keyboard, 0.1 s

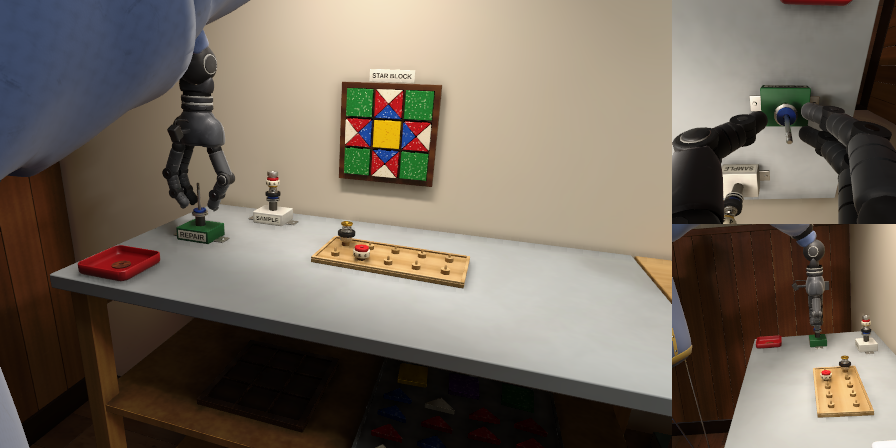R -273 244 901, -3 100 0, -94 -3 35, 38, tips 0 -31 177, 15 29 178, -15 30 178. Camera 331, 1 31 95, 100 -3 0

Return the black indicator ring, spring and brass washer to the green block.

> r15
